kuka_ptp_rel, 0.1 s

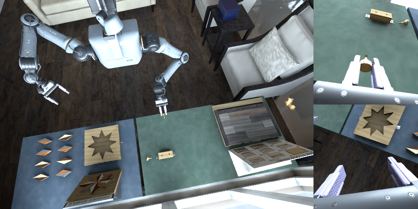R joints 49 134 -50 131 -40 44 -89, 294 -436 342, 35 45 -82, 56 -80 -20, 94. L joints 168 132 144 131 33 -54 -150, 444 251 80, 82 3 -57, 4 -100 0, 26. Torso joints 432. Base. Camera 911 159 1331, -41 4 -91, 17 99 -4

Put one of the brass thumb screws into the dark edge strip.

R: PTP_REL {A1 -0.05, A2 -0.14, A3 -0.05, A4 -0.03, A5 0.05, A6 -0.16, A7 -0.01}
L: PTP_REL {A1 -1.03, A2 -1.58, A3 -3.31, A4 2.07, A5 6.33, A6 1.26, A7 -3.59}
L: GRIP(0.1)
SET_torso({t1 0.9})
